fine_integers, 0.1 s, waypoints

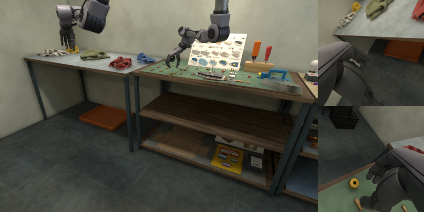R 391 -204 848, 0 1 -100, 43 90 0, 35, tips 15 22 125, 23 71 125, 5 72 125, -11 40 66, -27 38 59. L 592 425 985, 0 0 -100, -100 0 0, 96, tips 15 12 123, 26 -105 124, 5 -106 125, -16 -106 122, -40 -102 103. Base. Camera -694 491 1141, 80 -43 -43, -47 -88 1
39108,-20433,84792,-6920,-30622,-77,3472,1493,2171,12457,2264,7108,12535,500,7179,12488,-1129,3984,6583,-2704,3758,5940,59223,42485,98460,-22219,22209,-3,9600,1504,1197,12309,2592,-10542,12444,500,-10618,12530,-1612,-10634,12168,-3972,-10202,10318,0,0,0

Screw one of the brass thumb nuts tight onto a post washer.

37803,-18605,83284,-7048,-30617,7,3444,1497,2193,12458,2273,7100,12538,500,7213,12518,-1149,3994,6543,-2717,3734,5896,59220,42499,98424,-22215,22213,-2,9600,1500,1196,12309,2592,-10542,12444,500,-10618,12530,-1612,-10634,12168,-3972,-10202,10319,-34,-16,-2
